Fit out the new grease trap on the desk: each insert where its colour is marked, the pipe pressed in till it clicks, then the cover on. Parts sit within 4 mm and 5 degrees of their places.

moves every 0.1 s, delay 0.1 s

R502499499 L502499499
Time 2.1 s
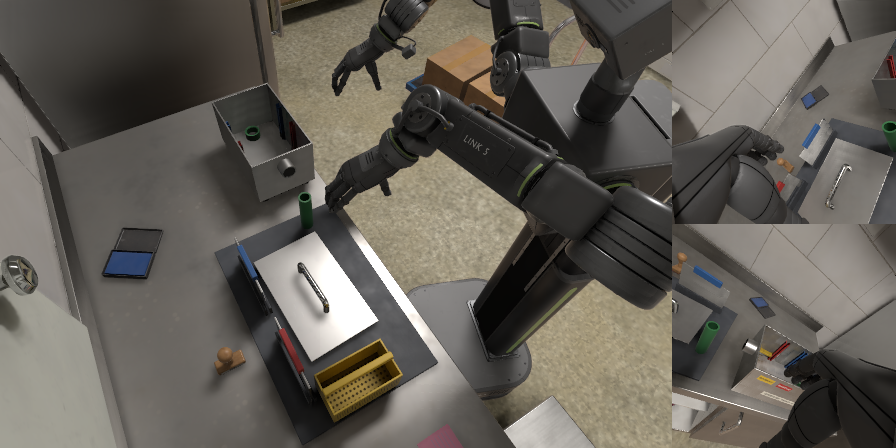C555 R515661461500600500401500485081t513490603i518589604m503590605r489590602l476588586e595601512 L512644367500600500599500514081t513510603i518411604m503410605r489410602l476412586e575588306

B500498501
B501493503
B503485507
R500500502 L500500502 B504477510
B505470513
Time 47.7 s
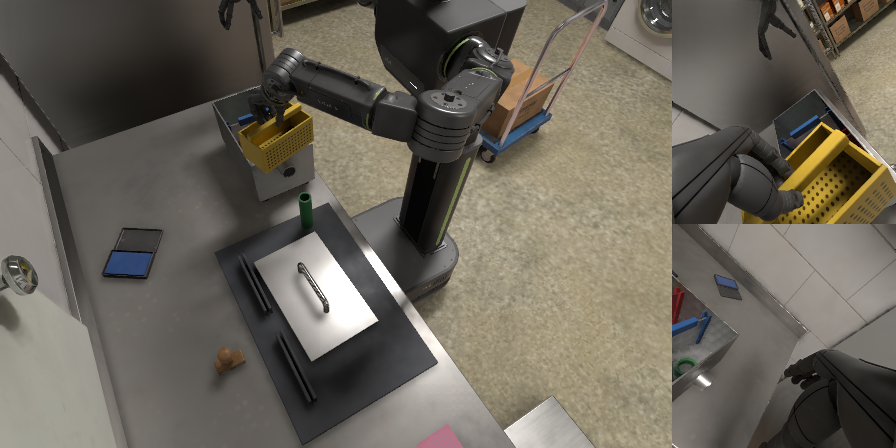C555 R439661534500600500412500452081t513490603i518589604m503590605r489590602l476588586e509605602 L466664442501600500556499417009t513475605i517453606m503453605r490455603l477459592e541620385

L490508528501520501500
L495509517500512501500
hold
L501502502500502500500
hold
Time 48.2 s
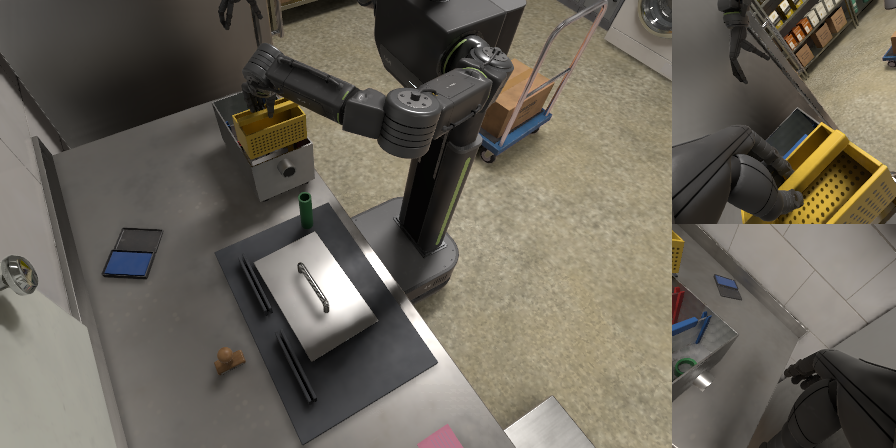C555 R439661534500600500412500452081t513490603i518589604m503590605r489590602l476588586e509605602 L463667450500600500540500408009t513475605i517453606m503453605r490455603l477459592e533623389

hold
hold
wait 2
L502499498
hold
hold
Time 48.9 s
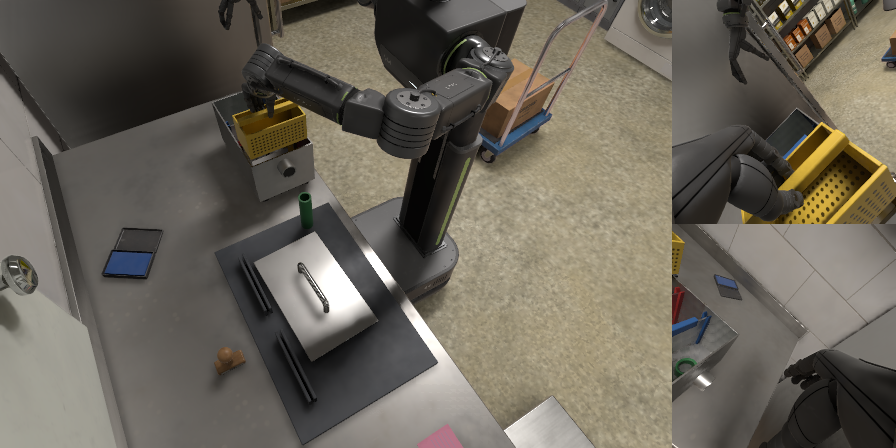C555 R439661534500600500412500452081t513490603i518589604m503590605r489590602l476588586e509605602 L463667450500600500540500408009t513475605i517453606m503453605r490455603l477459592e533623389

hold
hold
L503504501501500501500
L504509503502500501500
L504514503t497484495i500511496m501502498
L502516502
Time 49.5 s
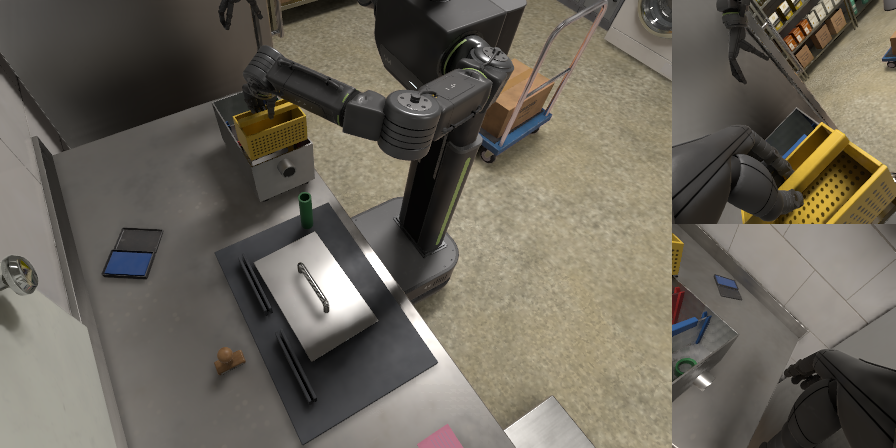C555 R439661534500600500412500452081t513490603i518589604m503590605r489590602l476588586e509605602 L463668450500600501540501408009t513475605i517453606m503453605r490455603l477459592e534625389

L502518500
L501520500
L502525500e499509499
L502530500
L502535500
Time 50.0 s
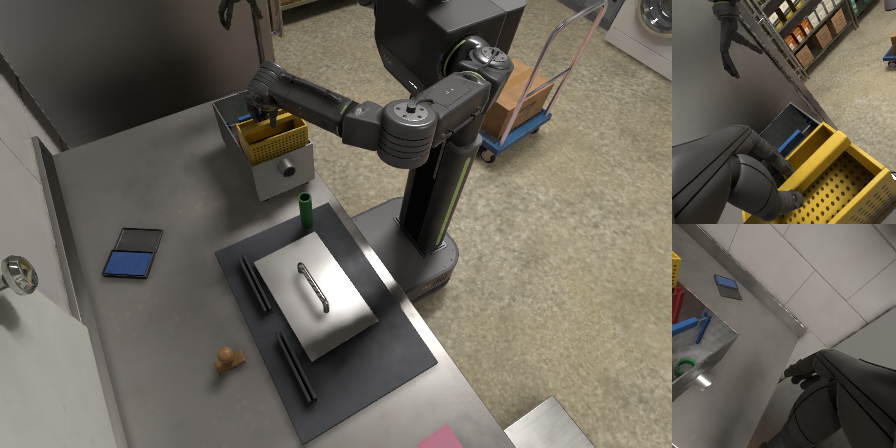C555 R439661534500600500412500452081t513490603i518589604m503590605r489590602l476588586e509605602 L463677451500600502540502408010t512475605i518453606m504453605r490455603l477459592e533629388

L501537499
L501536499
L501532499
L502526500e496512502
L502519500
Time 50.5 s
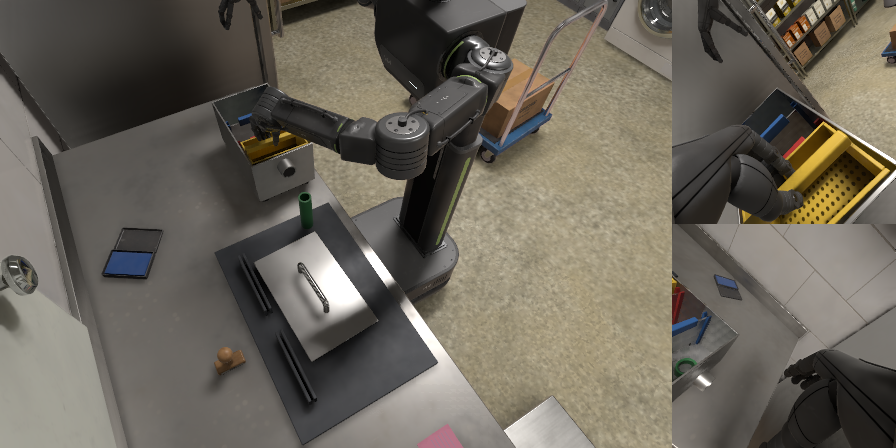C555 R439661534500600500412500452081t513490603i518589604m503590605r489590602l476588586e509605602 L463693451500600502540502408010t512475605i518453606m504453605r490455603l477459592e532637388

L502511500
hold
hold
Lt499484495m500502500r500505497
hold
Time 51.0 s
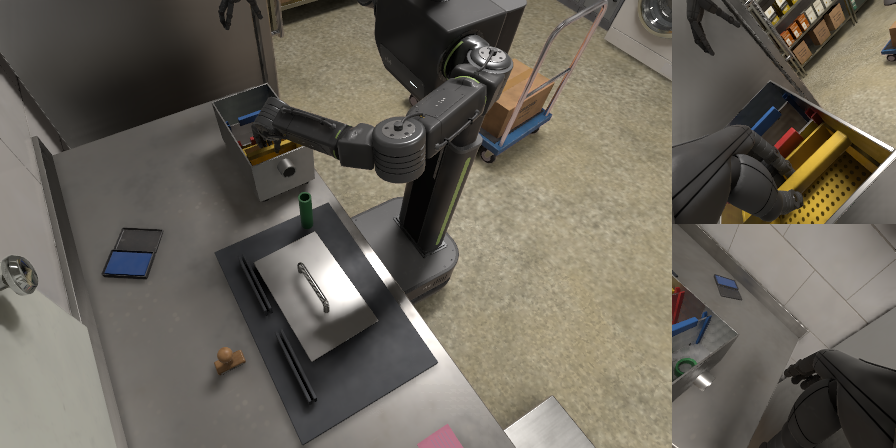C555 R439661534500600500412500452081t513490603i518589604m503590605r489590602l476588586e509605602 L463696451500600502540502408010t512475605i518453606m504453605r489455602l477459592e531638388

hold
Lt499492498i500505498m500501499r501502499
L502500500t499500500i500501500m500500499r501500500
Lt500501500i500499500m500499500r500499500l500499500
L502497499t500501500i500498500m500498500r500498500l500498500
L502488499t500501499i500498499m500497500r500498500l500497500
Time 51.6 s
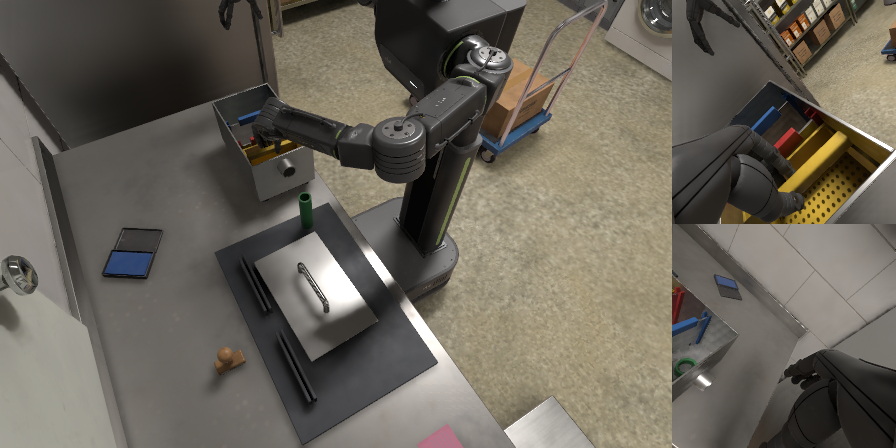C555 R439661534500600500412500452081t513490603i518589604m503590605r489590602l476588586e509605602 L463696451500600502540502408014t512478605i518451606m503452605r489453602l477457592e531638388

L502477499t500502500i500497500m500496500r500497500l500496500
L503461497499498500500t500506499i499489499m500492500r500492500l500488500
L506450491499495500500t500510499i499485499m500487500r500488500l500479500e511471495
L514454476499486500500t500513499i500483499m500484500r500484500l500479500e527466485
L522466460499477500500t500516500i500483500m500484501r500482500l499482500
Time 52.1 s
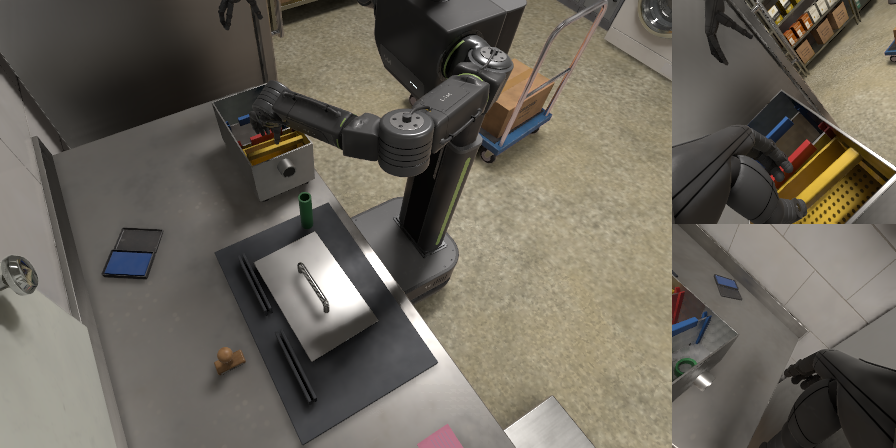C555 R439661534500600500412500452081t513490603i518589604m503590605r489590602l476588586e509605602 L464682448500600501545501411038t512487604i518436605m503437605r489440603l477437593e535629386

L529481447500470500500t500512500i500487500m500486500r500487500l500485498
L531492442500468500500t500506500r500489499l500491498
L531500442500467500500e557488477
L530507444500467499500r500496500e553492482
L528515448500469499500e549498485
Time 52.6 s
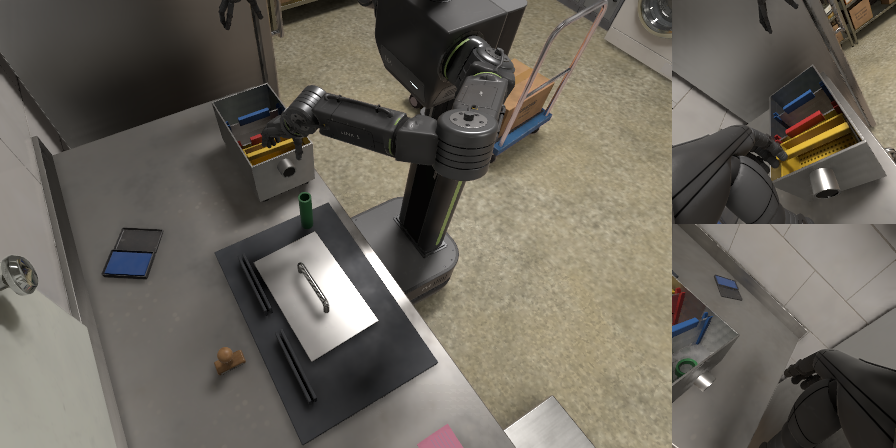C555 R439660534500600500412500452081t513490603i518589604m503590605r489590602l476588586e509605602 L476678425499600500579501439062t512498604i518423605m503424605r489423602l477422591e559622375

L525522455500473499500e540505488
L518526468500481500500e526508492
L511525481500489500500
L505518491
hold
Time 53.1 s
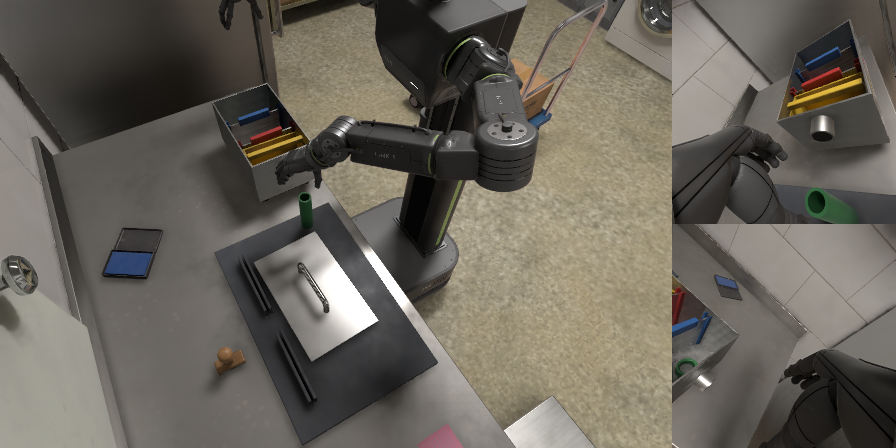C555 R439660534500600500412500452081t513490603i518589604m503590605r489590602l476588586e508605602 L483688412499600501593501463062t512498604i518423605m503424605r489423602l477422591e570624372

hold
hold
hold
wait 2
L501510501t500494500i500505500m500505500r500504500l500505501
L502521501
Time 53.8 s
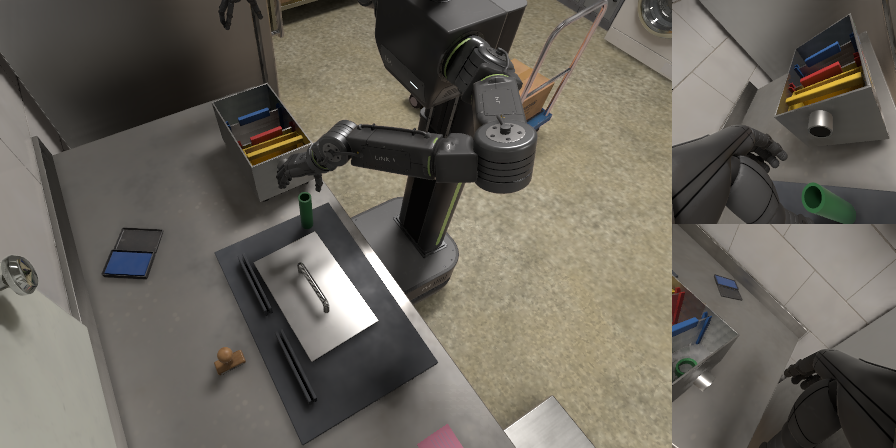C555 R439660534500600500412500452081t513490603i518589604m503590605r489590602l476588586e508605602 L483689412500600500593500463060t512497604i518425605m503425605r489424602l477424591e570625372

L502530501t500494500i500505500m500505500r500504500l500505501
L502532500499500500500t500495500i500505500m500505500r500505500l500505500
L501530500t500495500i500505500m500505500r500505500l500505500e491508500
L501526500t500495500i500505500m500505500r500505500l500504500
L501517500500500500500t500496500i500505500m500505500r500505500l500504500
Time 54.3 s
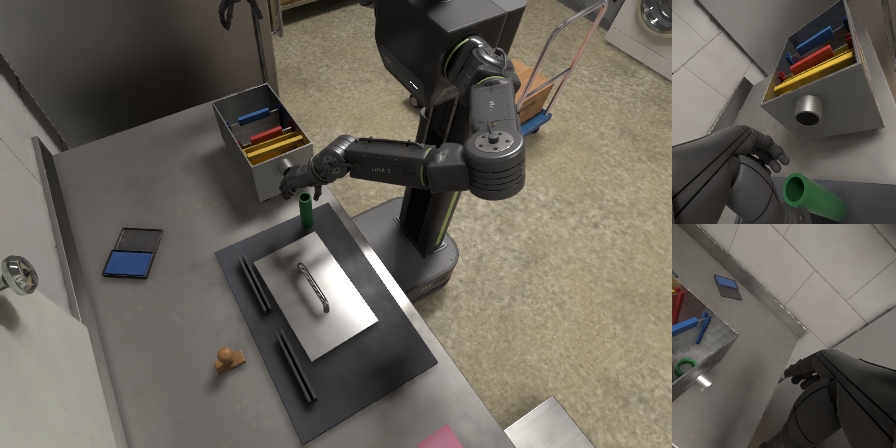C555 R439660534500600500412500452081t513490603i518589604m503590605r489590602l476588586e508605602 L483700412500600500593500462044t512489604i518432605m503432605r489431602l477432592e566629372

Lt500496500i500505500m500505500r500505500l500504500
Lt500496500i500505500m500505500r500505500l500504500
Lt500496500i500505500m500505500r500505500l500504500
Lt500496500i500505500m500505500r500506500l500504500
Lt500496500i500505500m500505500r500506500l500504500
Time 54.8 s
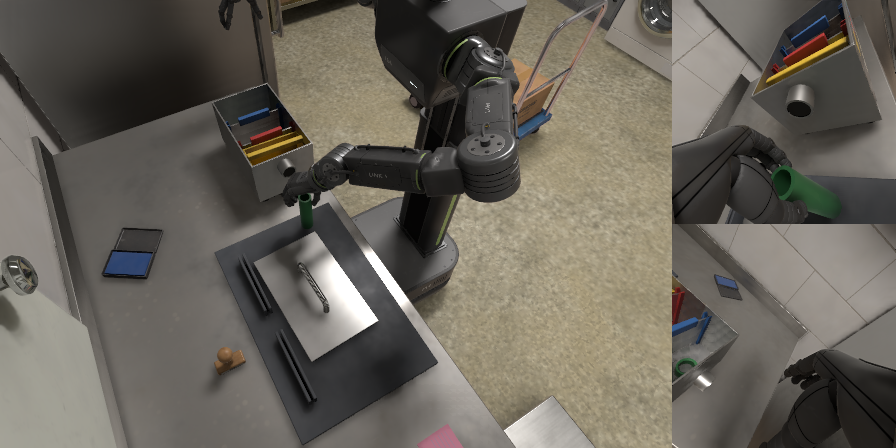C555 R439660534500600500412500452081t513490603i518589604m503590605r489590602l476588586e508605602 L483704412500600500593500462030t512483604i517440605m503440605r489438602l477438592e566630372

Lt500501500i500505500m500505500r500506500l500504500
Lt500497500i500502500m500501500r500506500l500506500
Lt501489498i500504499m500501499
Lt502481496i500507498m500502499
Lt502481495i500509497m500504498
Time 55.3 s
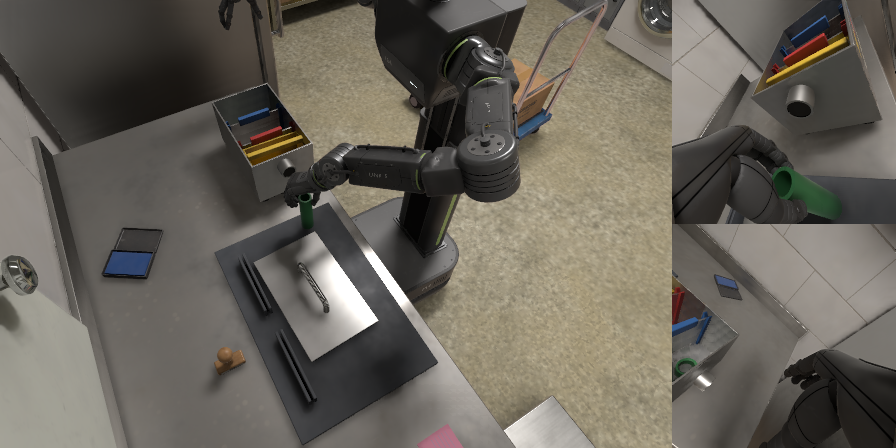C555 R439660534500600500412500452081t513490603i518589604m503590605r489590602l476588586e508605602 L483704412500600500593500462027t512481604i518442606m503442605r489447602l477445592e566630372

Lt501482495i499512497m500507498r500501500l500501500
Lr500502500l500502500
hold
hold
hold
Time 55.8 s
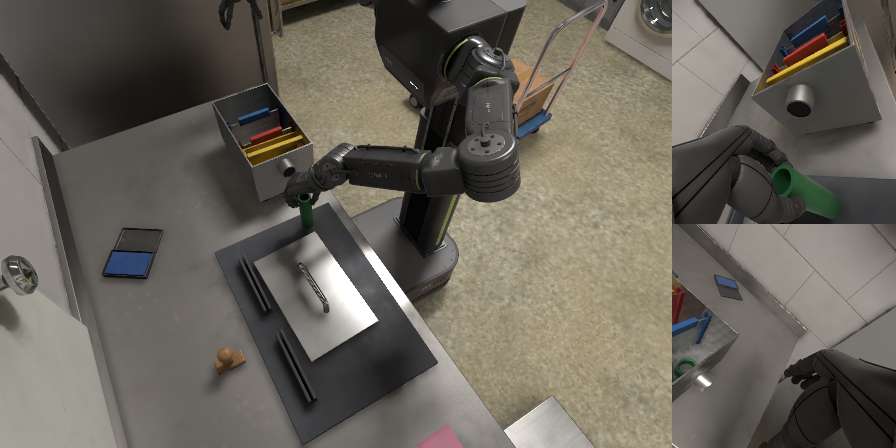C555 R439660534500600500412500452081t513490603i518589604m503590605r489590602l476588586e508605602 L483704412500600500593500462025t513480604i517442606m503443605r489449602l477448592e566630372

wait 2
L500500501t501485496i500511497m501506498
Lt501488497i500510497m501505498
hold
Li500509498m500504499
Li500508498
hold
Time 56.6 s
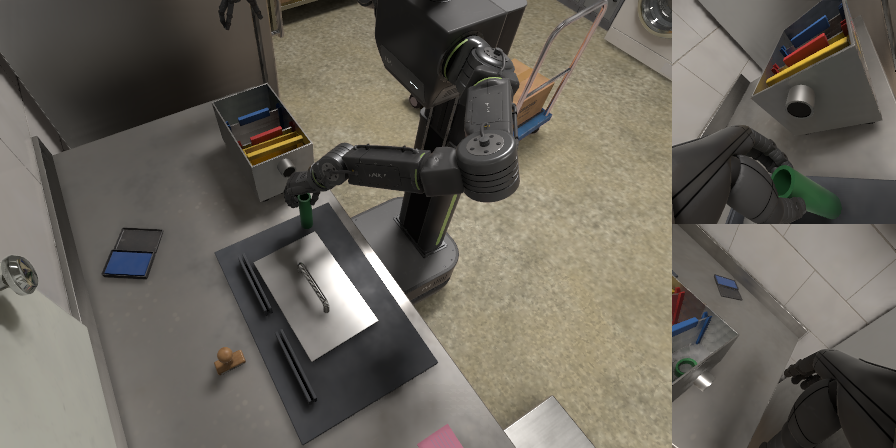C555 R439660534500600500412500452081t513490603i518589604m503590605r489590602l476588586e508605602 L483704412500600500593500462026t512481604i518443605m503443605r489449602l477448592e565630372

hold
hold
Lt501486497i499509498m500505499
Lt501485497
hold
hold
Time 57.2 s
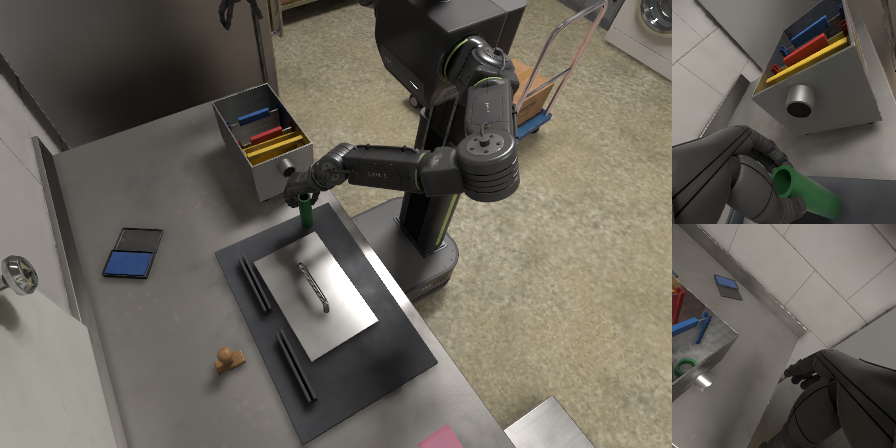C555 R439660534500600500412500452081t513490603i518589604m503590605r489590602l476588586e508605602 L483704412500600500593500462026t512481604i517442606m503443606r489449602l477448592e565630372

Lt501485496
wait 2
L502489500t501487497
L502476500
L501457500
L501442501
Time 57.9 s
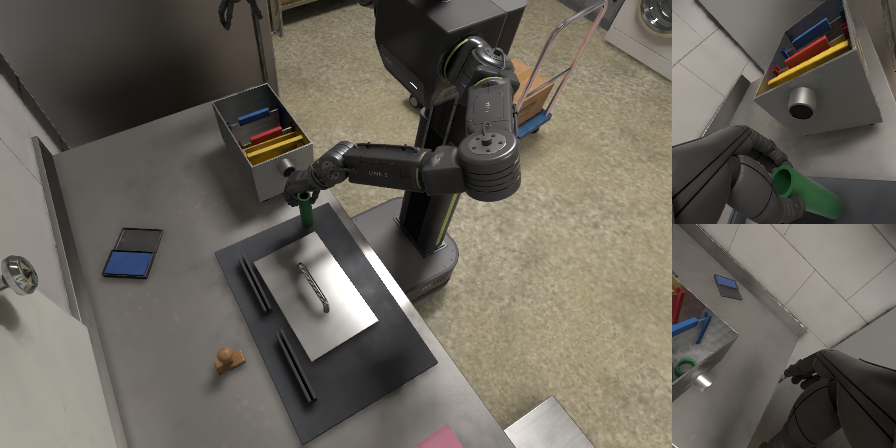C555 R439661534500600500412500452081t513490603i518589604m503590605r489590602l476588586e508605602 L483699412500600500593500462026t512480604i517442606m503443606r489449602l477448592e567628372

L500430503t501486497m501505498e512473504
L498424507500499500500t501484496i500511497m501506498e506470507
L492426519500497500500t501482495i500512496e495466511
L484433533500495500500e480463517
L476449548500493500500i499511497e464461524
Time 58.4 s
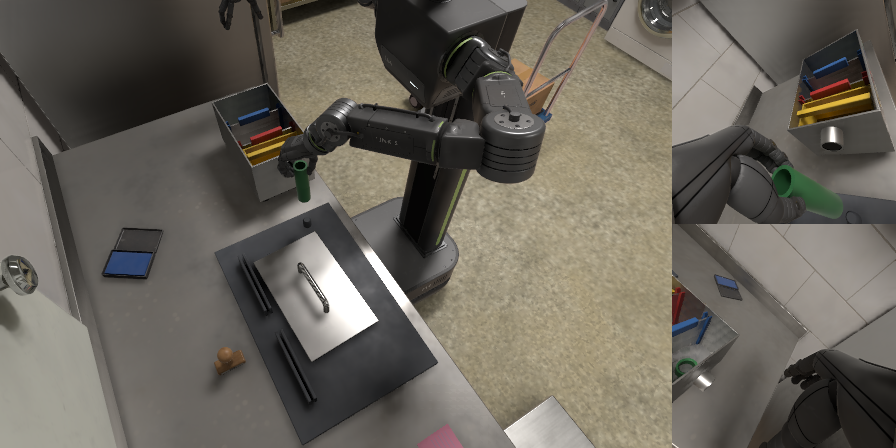C555 R439660534500600500412500452081t513490603i518589604m503590605r489590602l476588586e508605602 L481668417500600500594500465025t512480604i518443605m504443606r489449602l477448592e568615375

L469464559500491500500e452461532
L465479567500490500500e445464540
L464489570500489501500e442469547
L464496572501489501500e441475553
L464498572501489501500e443480558
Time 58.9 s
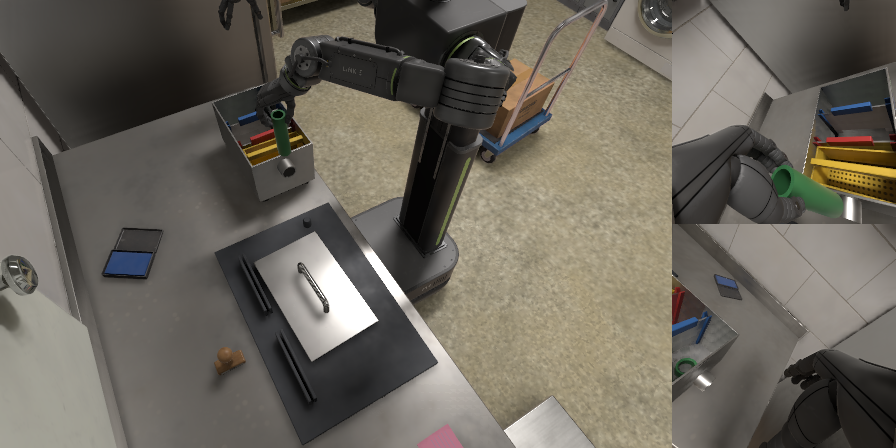C555 R439661534500600500412500452081t513490603i518589604m503590605r489590602l476588586e508605602 L466659443501600499598499479025t512480604i518442605m504443606r489449602l477448592e546601391

L463499571501489501500e446486563
L463500571500489501500e449493567
L463500571500489501500e453499570
L464500571500489501500e455510568
L466501566500489502500e458524560
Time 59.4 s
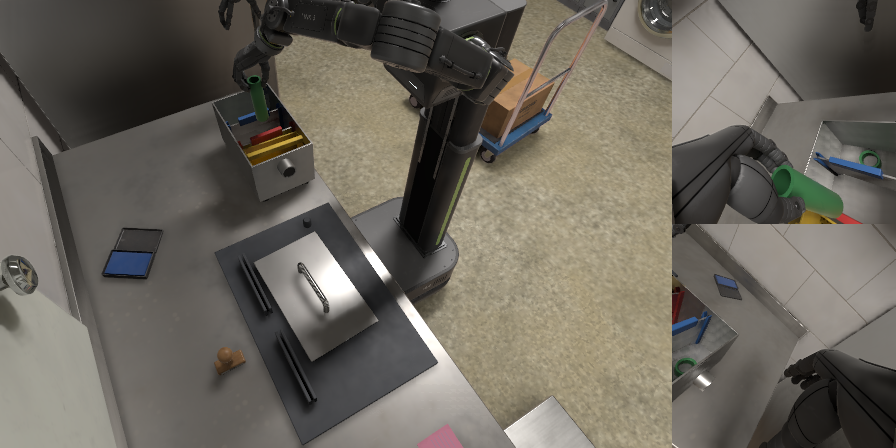C555 R439661534500600500412500452081t513490603i518589604m503590605r489590602l476588586e509605602 L451659470501600499600499493025t512480604i518442605m504443606r489449602l477448592e525598419

L470503560501491502500e460536552
L477507545501493502500t502482495m500507497e469537539
L485509530501495501500e478532527
L492508514e487521515
Le493512507
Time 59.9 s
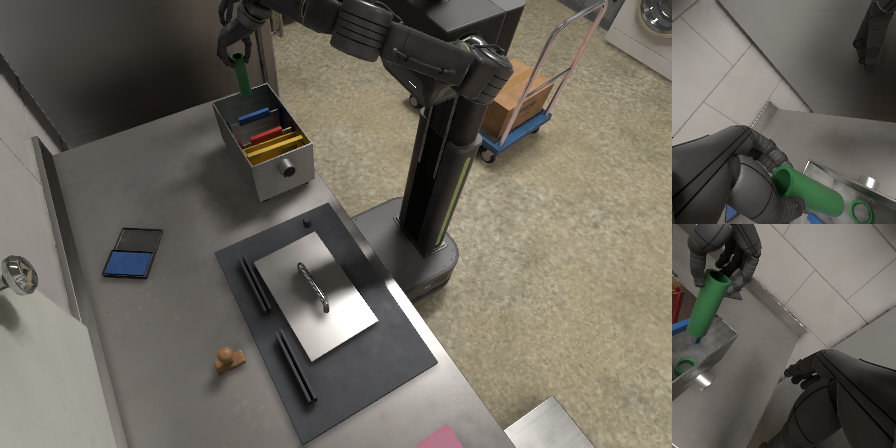C555 R439661534500600500412500452081t513490603i518589604m503590605r489590602l476588586e509605602 L440661491501600499600499504025t513480604i518442605m504443605r489449602l477448592e513610435

hold
hold
L502499500
hold
L502505499
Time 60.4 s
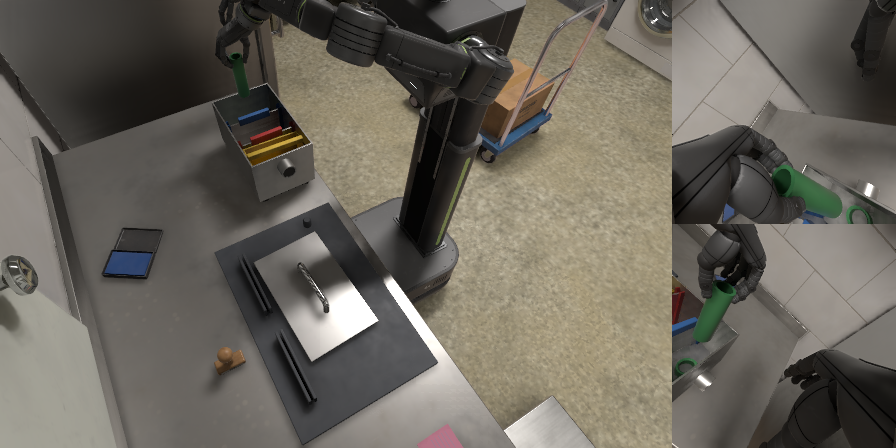C555 R439660534500600500412500452081t513490603i518589604m503590605r489590602l476588586e509605602 L439662492500600500600500505025t513480604i518442605m503443605r489449602l477448592e513611435

L503515498e494515496
L503530497e490529492
L503544497500499500500e486546490
L502555498e486557491
L502559499e488560494
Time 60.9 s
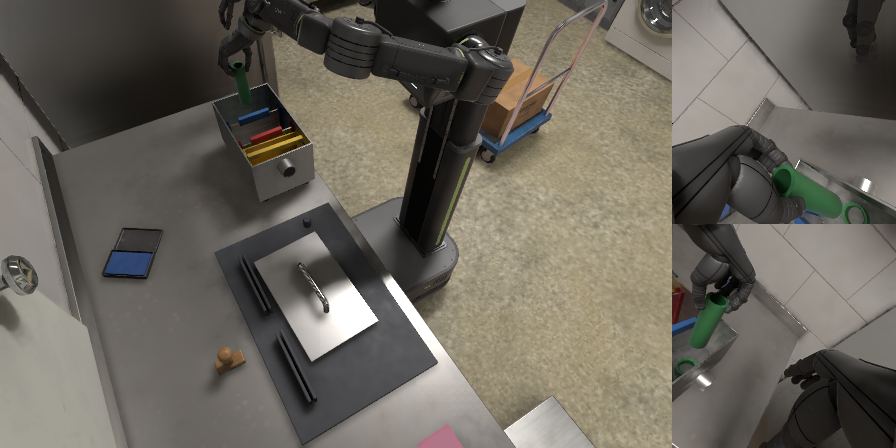C555 R439660534500600500412500452081t513490603i518589604m503590605r489590602l476588586e508605602 L440675491500600500600500506025t513480604i518442605m503443605r489449602l477448592e509623431

L502555500500500500500e492556497
L502544500e496543499
L502532500e498532500
L502522499e500522500
L502516499e500519501
